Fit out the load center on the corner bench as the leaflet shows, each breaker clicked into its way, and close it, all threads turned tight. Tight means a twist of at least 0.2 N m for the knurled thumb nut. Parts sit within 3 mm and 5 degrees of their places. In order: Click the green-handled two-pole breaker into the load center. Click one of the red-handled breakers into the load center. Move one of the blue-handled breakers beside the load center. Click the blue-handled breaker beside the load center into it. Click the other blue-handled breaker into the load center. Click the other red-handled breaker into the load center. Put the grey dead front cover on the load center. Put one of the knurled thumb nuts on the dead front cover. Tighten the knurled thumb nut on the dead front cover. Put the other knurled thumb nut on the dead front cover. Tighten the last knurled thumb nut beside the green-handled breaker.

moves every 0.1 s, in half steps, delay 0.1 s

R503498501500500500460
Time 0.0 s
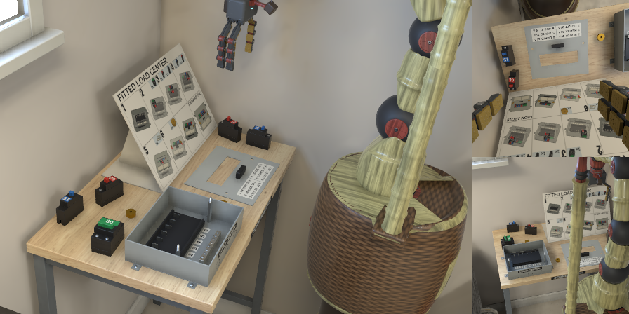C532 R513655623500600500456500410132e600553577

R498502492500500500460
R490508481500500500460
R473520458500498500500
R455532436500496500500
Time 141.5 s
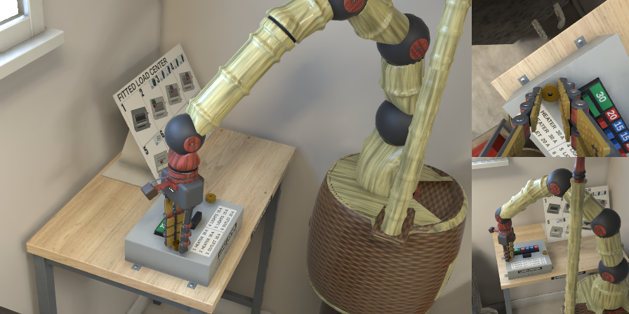C532 R485716506500600500437500578024e557579541

R503496501500500500500
hold
hold
hold
R503490501
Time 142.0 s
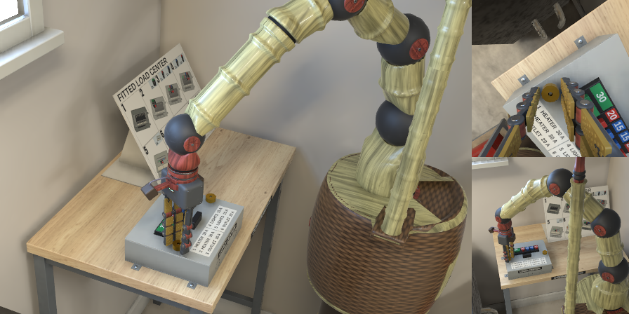C532 R485716506500600500437500578032e557579541

R503482501500496500500
R503482501500462500500
R503490501500416500500
R503496501500388500500
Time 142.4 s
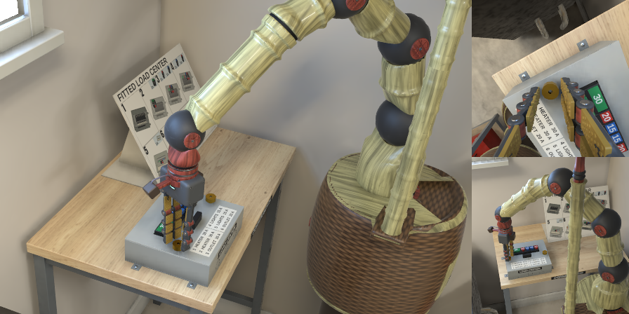C532 R485714506500600500424500565032e558578541

R503496501500380500500
R503496501500380500500
R503496501500380500500
R503496501500380500500
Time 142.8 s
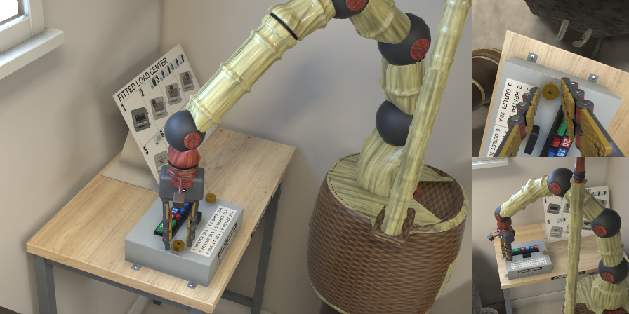C532 R485714506500600500401500486032e558578541

R503496501500380500500
R503496501500380500500
R503498501500380500500
R504498503500380500500
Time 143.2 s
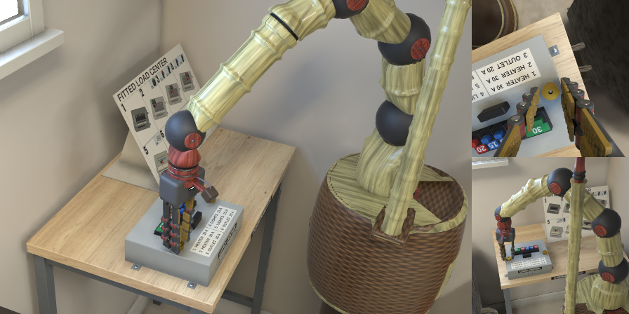C532 R485714506500600500446500416032e558578541

R504496503500380500500
R503496501500380500500
R503496501500380500500
R503496501500380500500
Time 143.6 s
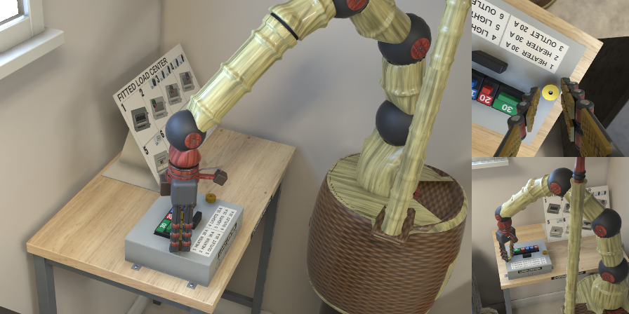C532 R485714506499600500528500404032e558578541

R503496501500380500500
R503496501500380500500
R503496501500380500500
R503496501500380500500
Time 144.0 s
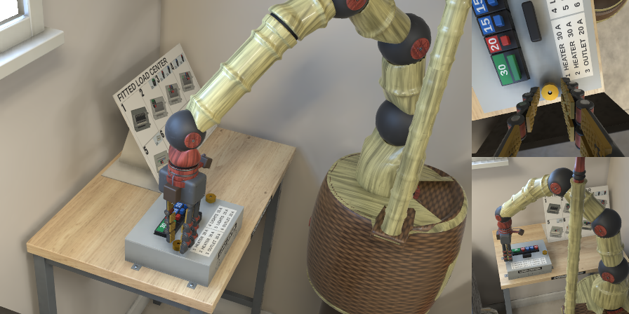C532 R485714506500600500591500458032e558578541

R503498501500380500500
R503504501500380500500
R503512501500384500500
R503510501501418502500
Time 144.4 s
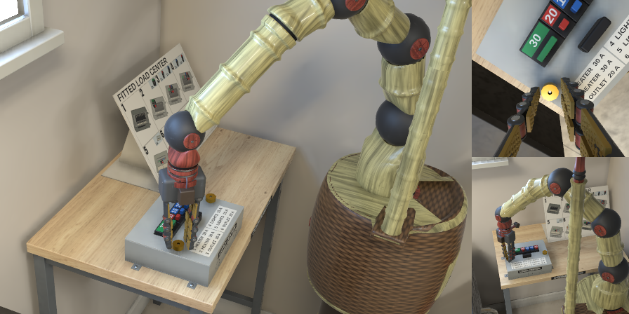C532 R485715506500600500591500541032e558578541

hold
hold
R505496502500500500500
hold
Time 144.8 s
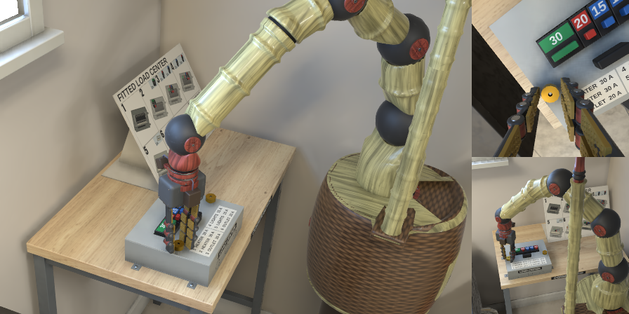C532 R485716506500600500578500563032e557579540

hold
R501496502500500500488
hold
R503496501
hold
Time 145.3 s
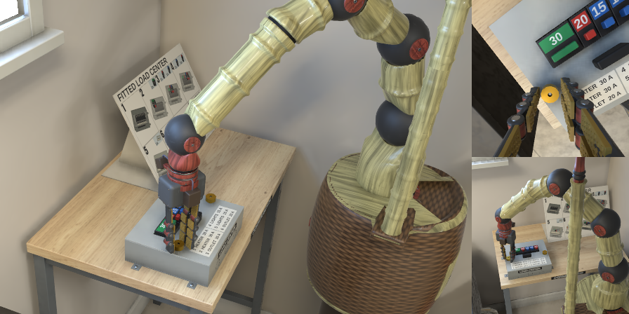C532 R485716506500600500577500563032e557579540

hold
hold
hold
R504496503500500500495
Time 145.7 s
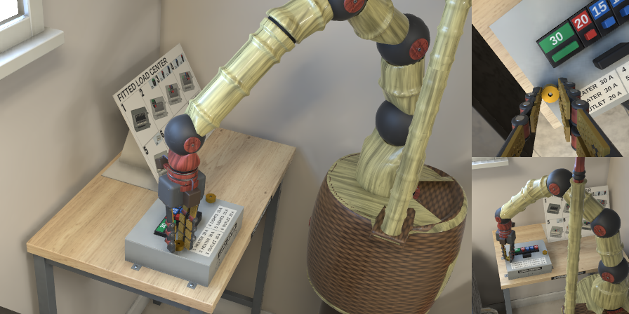C532 R485716506500600500577500563025e557579540

R504496503500504500500
R504496503500538500500
R504496503500584500500
R504496503500612500500
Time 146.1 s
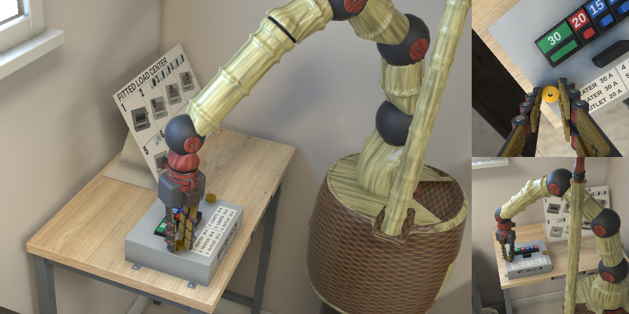C532 R485716506500600500583500556024e557579541

R504496503500620500500
R504496503500622500500
R504496503500622500500
R504496503500622500500
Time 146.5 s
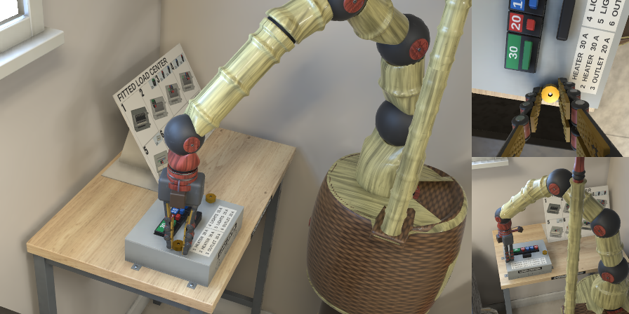C532 R485716506500600500597500477024e557579541

R505496502500622500500
R505496502500622500500
R505496502500620500500
R505496502500620500500
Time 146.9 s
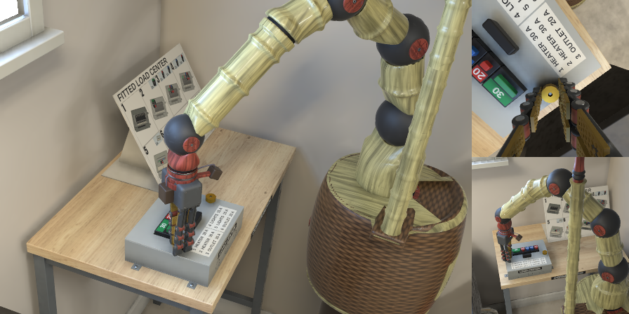C532 R485716506500600500546500411024e557579541

R505496502500622500500
R505496502500622500500
R505496502500622500500
R505496502500622500500
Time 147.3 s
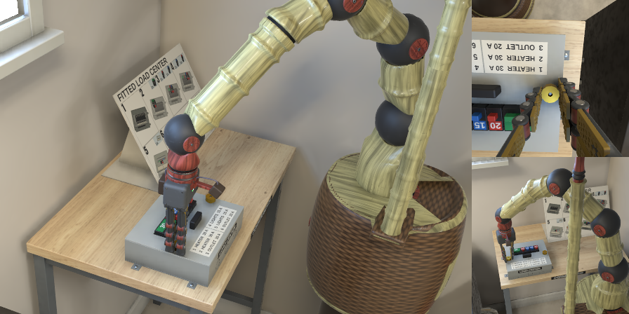C532 R485716506500600500464500407024e557579541

R505496502500620500500
R505496502500620500500
R504496500500622500500
R504496500500622500500
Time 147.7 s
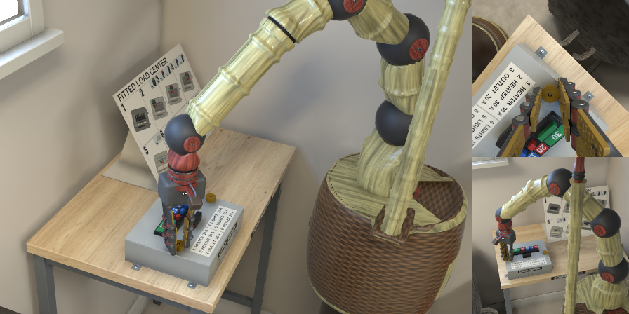C532 R485716506500600500406499466024e557579541

R503496501500622500500
R503496501500620500500
R503496501500618500500
R503494501500582500500
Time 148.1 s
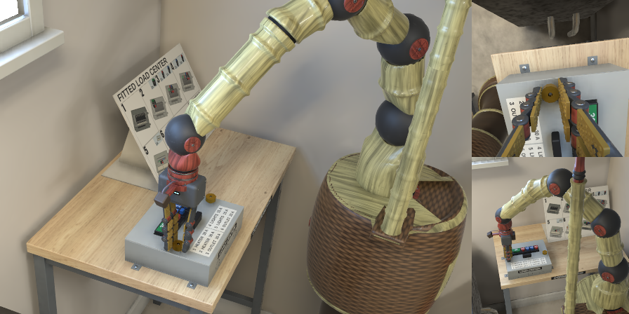C532 R485716506499600500413500550024e557579541

R503494501500536500500
hold
hold
hold
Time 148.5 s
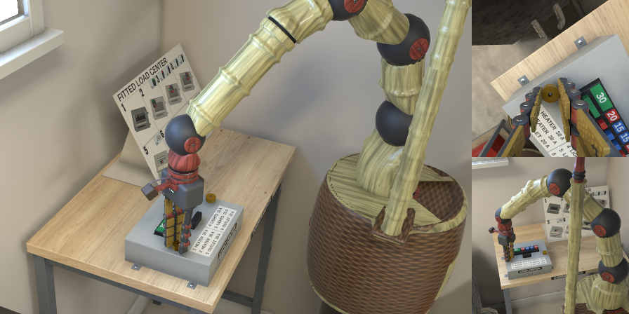C532 R485716506499600500437500577024e557579541

hold
hold
R503492501
hold
hold
R503492501500500500510
R503492501500500500508
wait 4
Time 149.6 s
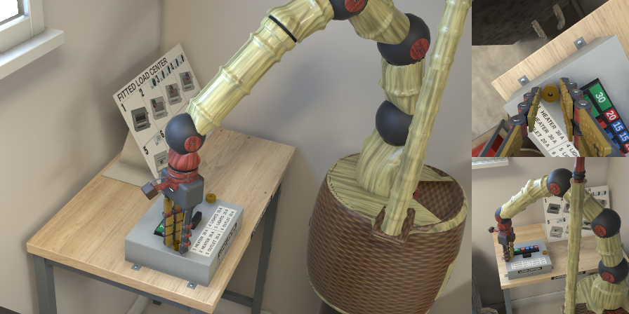C532 R485716506499600500437499577033e557579541

R503496501
R503488501
R504482503500482500500
R505486502500440500500
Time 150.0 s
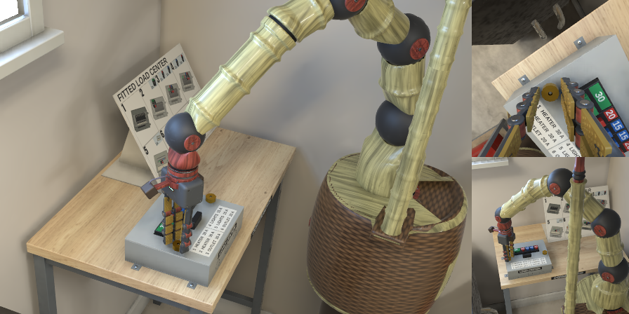C532 R485715506500600500436500577032e558578541

R503494501500400500500
R503498501500382500500
R503498501500380500500
R503496501500380500500
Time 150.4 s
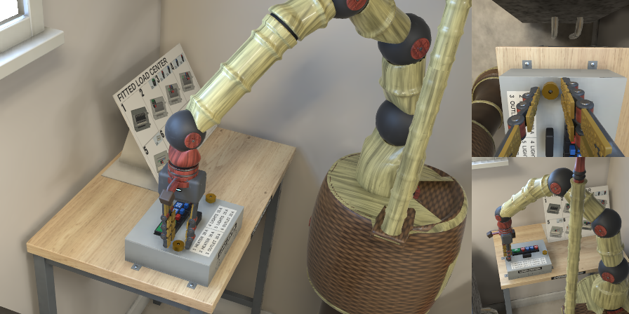C532 R485714506500600500402500518032e558578541

R503496501500380500500
R503496501500380500500
R503496501500380500500
R503496501500380500500
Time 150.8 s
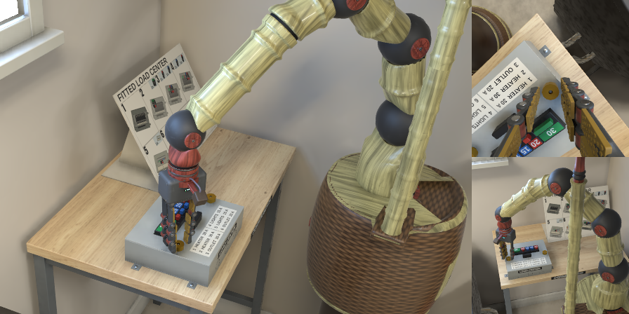C532 R485714506500600500422500437032e558578541

R503496501500380500500
R504496503500380500500
R504496503500380500500
R503496501500380500500
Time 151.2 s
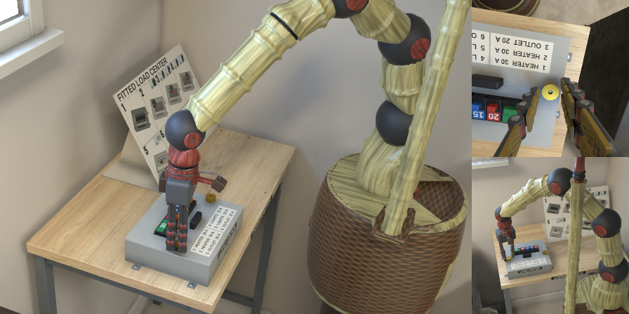C532 R485714506500600500496500400032e558578541

R503496501500380500500
R503496501500380500500
R503496501500380500500
R503496501500380500500
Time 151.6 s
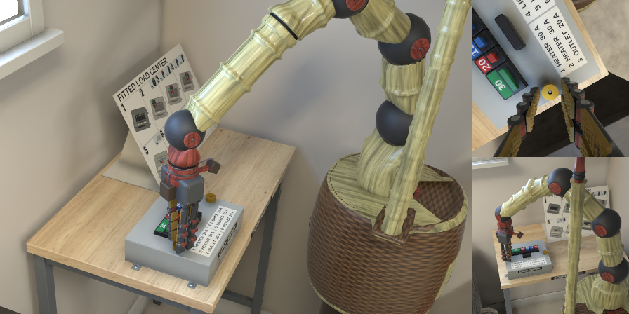C532 R485714506500600500573500432032e558578541

R503496501500380500500
R503496501500380500500
R503500501498380501500
R503508501498380501500
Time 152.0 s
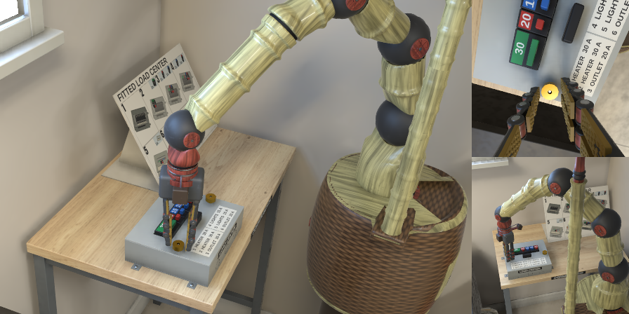C532 R485714506500600500599500511032e558578541

R503512501501398502500
R503508501501442502500
R503500501
hold
